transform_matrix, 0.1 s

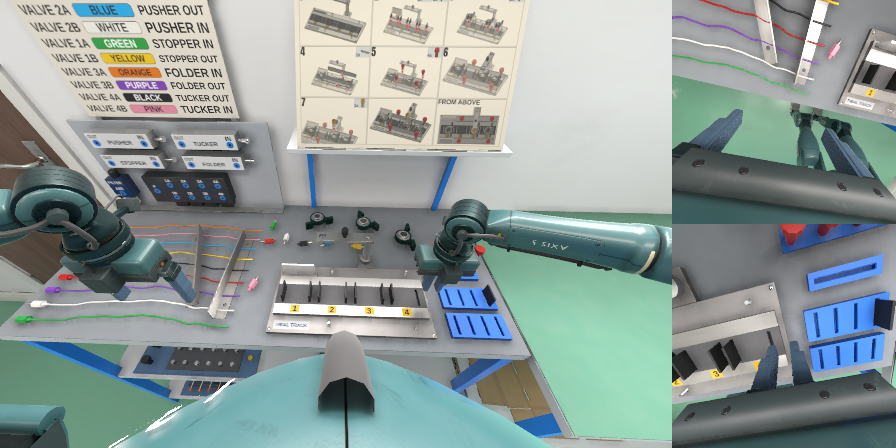R 416 -214 73, 1 0 -100, -1 -100 0, 18. L 314 325 187, 0 0 -100, 0 -100 0, 110. Base. Head 2 44. Camera 111 2 564, 72 2 -70, 3 -100 0
right matrix: 1.000 -0.008 0.005 0.416 -0.008 -1.000 0.002 -0.214 0.005 -0.002 -1.000 0.073; gripper: 0.018
left matrix: 1.000 0.000 -0.004 0.314 0.000 -1.000 -0.003 0.325 -0.004 0.003 -1.000 0.187; gripper: 0.110
base: 0.000 0.000 0.000
head: 0.030 0.772

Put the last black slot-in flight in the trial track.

right matrix: 1.000 -0.008 0.003 0.418 -0.008 -1.000 0.000 -0.269 0.003 0.000 -1.000 0.071
left matrix: 1.000 0.000 -0.002 0.314 0.000 -1.000 -0.001 0.326 -0.002 0.001 -1.000 0.187
